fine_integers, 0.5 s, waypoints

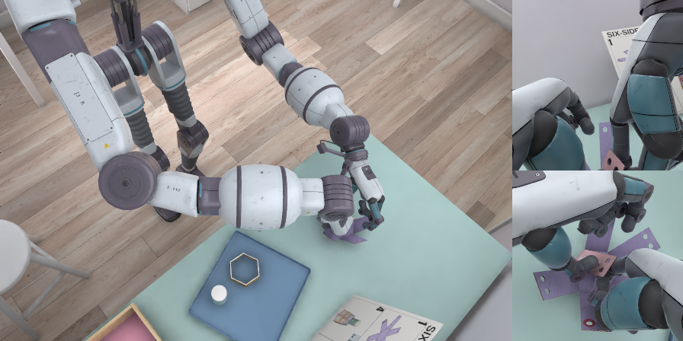R 685 68 857, -57 -1 -82, 80 24 -56, 0, tips 45 96 117, 40 136 150, 7 50 80. L 776 128 871, 35 -46 -81, -90 6 -42, 32, tips 24 -21 135, 24 -93 135, 9 -54 93. Base. Camera 853 -399 1932, -31 35 -88, 68 73 6
68492,6838,85687,-16126,-20643,5146,0,4470,9605,11730,4001,13568,14988,736,5023,8011,77610,12780,87091,19157,-22586,9481,3238,2404,-2053,13493,2447,-9256,13539,861,-5406,9262,0,0,0

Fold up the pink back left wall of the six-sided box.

68424,6871,85104,-15966,-20631,5638,0,4460,9614,11734,3983,14076,14693,736,5024,8002,75816,18390,89701,20828,-20355,6166,3293,2343,-2128,13661,2326,-9506,13890,863,-5416,9228,1,-1,2
